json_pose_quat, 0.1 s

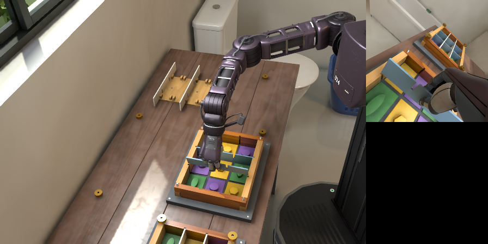R 555 93 92, -11 -15 -98, 48 86 -18, 0, tips 13 35 104, 20 45 105, 5 45 104, -8 36 47, -18 35 42. Base. Camera 766 947 1076, -10 -74 -67, -98 20 -7
{"arm": {"position": [0.555, 0.093, 0.092], "rotation": [0.037, -0.252, -0.963, 0.086], "gripper": 0.000, "thumb": [0.013, 0.035, 0.104], "index": [0.020, 0.045, 0.105], "middle": [0.005, 0.045, 0.104], "ring": [-0.008, 0.036, 0.047], "little": [-0.018, 0.035, 0.042]}, "base": [0.000, 0.000, 0.000]}

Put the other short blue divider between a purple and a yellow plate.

{"arm": {"position": [0.556, 0.092, 0.088], "rotation": [0.038, -0.250, -0.964, 0.086], "thumb": [0.019, 0.071, 0.079], "index": [0.015, 0.023, 0.092], "middle": [0.004, 0.026, 0.092]}}
